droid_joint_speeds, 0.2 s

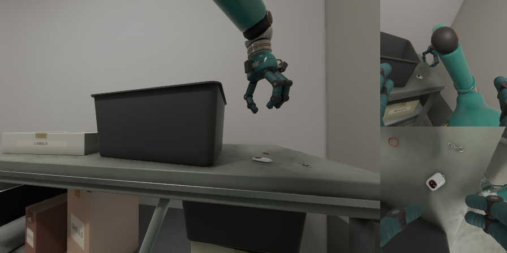R joints 152 10 104 118 50 79 -63, 309 -452 156, -5 -6 -100, -88 48 1, 51, tips 0 -35 139, 12 33 136, -12 33 136. L joints 78 53 17 123 -57 71 -60, 307 97 401, -4 -100 -7, -91 0 41, 126, tips 0 75 145, 12 -74 147, -12 -74 147. Torso joints 428. Camera 170 -59 101, 76 -65 1, -65 -76 0

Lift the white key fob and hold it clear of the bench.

[0.02, 0.20, 0.27, 0.04, 0.12, -0.29, -0.71, 0.55, 0.000, -0.036, -0.006, 0.000, 0.030, 0.006, 0.000, 0.030, 0.006, 0.00, 0.00, 0.00, 0.00, 0.00, 0.00, 0.00, 0.00, 0.000, 0.000, 0.000, 0.000, 0.000, 0.000, 0.000, 0.000, 0.000, 0.000]
